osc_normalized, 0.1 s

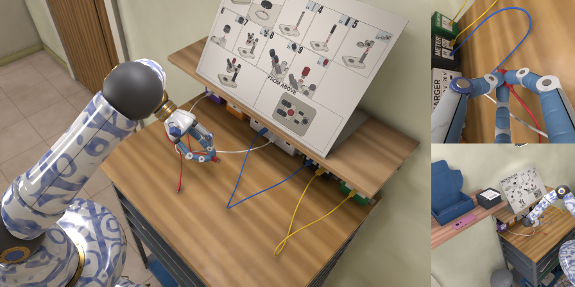R 508 114 949, 45 -67 -59, -50 36 -79, 3, tips 0 -7 145, 10 5 144, -10 5 144. Camera 259 -422 1655, 30 60 -75, 90 -44 0

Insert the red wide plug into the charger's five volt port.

[0.008, 0.002, 0.029, -0.065, 0.009, 0.095, 1.00, 0.000, 0.000, 0.000, 0.000, 0.000, 0.000, 0.000, 0.000, 0.000]
